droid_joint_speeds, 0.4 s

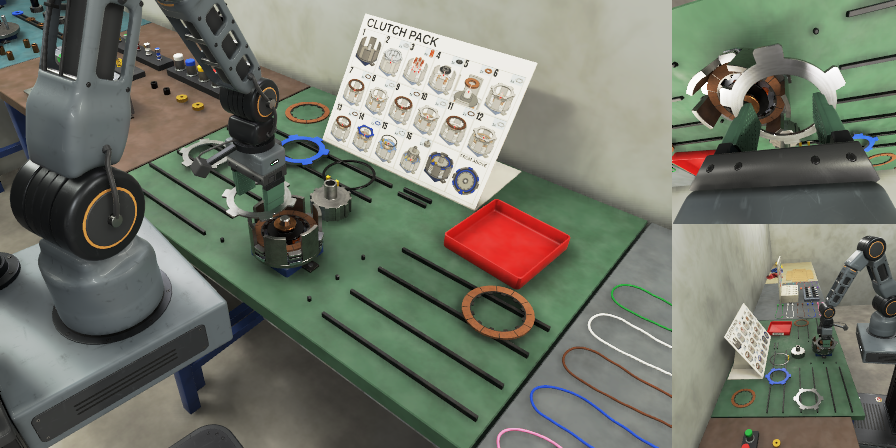R joints -18 18 133 1 28 10, 370 100 109, 0 1 -100, -12 99 1, 65. Torso joints 577. Base. Camera -63 -631 703, 50 60 -62, 76 -64 -1

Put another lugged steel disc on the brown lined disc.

[0.36, 0.03, 0.00, 0.00, -0.03, -0.37, 0.24, 0.000, 0.000, 0.000, 0.000]
